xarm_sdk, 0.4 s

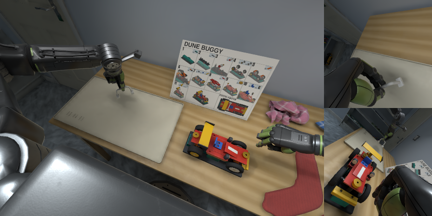R 398 -234 128, 12 30 -95, 8 95 31, 0, tips 21 44 80, 17 48 124, 6 43 75, -10 40 66, -22 39 60. L 452 382 134, -13 -15 -98, -61 -76 20, 3, tips 14 -37 124, 24 -53 125, 7 -56 126, -10 -43 56, -22 -42 51. Base. Head 22 55. Camera 89 28 627, 53 22 -82, 38 -93 0
right.set_servo_cartesian([398.2, -234.2, 127.7, 161.9, 5.3, 173.7])
right.set_gripper_position(0)
right.move_thumb(20.9, 44.3, 80.4)
right.move_index(17.2, 47.6, 124.4)
right.move_middle(5.7, 43.1, 74.6)
right.move_ring(-9.8, 40.3, 66.2)
right.move_little(-22.4, 39.0, 59.6)
left.set_servo_cartesian([451.6, 381.9, 133.7, 168.5, 0.4, -38.9])
left.set_gripper_position(24)
left.move_thumb(14.0, -36.8, 124.2)
left.move_index(24.4, -52.9, 125.2)
left.move_middle(6.8, -56.0, 125.6)
left.move_ring(-10.3, -43.0, 56.2)
left.move_little(-22.0, -41.8, 50.7)
base.move(0.0, 0.0, 0.0)
head.move(22.3, 54.7)

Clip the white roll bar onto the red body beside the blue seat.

right.set_servo_cartesian([410.8, -309.4, 109.0, 165.2, 9.9, 166.5])
right.move_thumb(20.9, 43.7, 79.7)
right.move_index(17.0, 47.6, 124.8)
right.move_middle(5.9, 43.6, 74.9)
right.move_ring(-9.8, 40.3, 66.1)
right.move_little(-22.4, 39.0, 59.5)
left.set_servo_cartesian([441.2, 324.4, 146.3, 168.4, 0.1, -56.5])
left.set_gripper_position(1)
left.move_thumb(14.7, -45.7, 121.3)
left.move_index(23.0, -47.8, 123.3)
left.move_middle(6.4, -52.5, 124.1)
left.move_ring(-10.7, -42.5, 55.8)
left.move_little(-21.6, -41.7, 50.7)
base.move(-0.2, 0.0, 0.0)
